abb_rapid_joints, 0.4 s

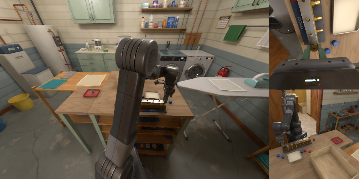R joints 52 30 79 0 71 68, 313 -431 948, 0 0 -100, 87 -49 0, 26. Torso joints 357. Base. Camera -87 -33 1415, 76 -28 -58, -35 -94 0
MoveAbsJ [52.0,29.6,79.2,0.0,71.1,67.7], vmax, fine, tool0;
g_MoveTo 26.3;
Set_torso [356.8];
Set_base [0.0,0.0,0.0];

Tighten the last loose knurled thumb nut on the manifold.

MoveAbsJ [51.8,29.9,79.1,-0.2,71.4,122.9], vmax, fine, tool0;
g_MoveTo 0.0;
Set_base [-0.1,-0.1,0.0];
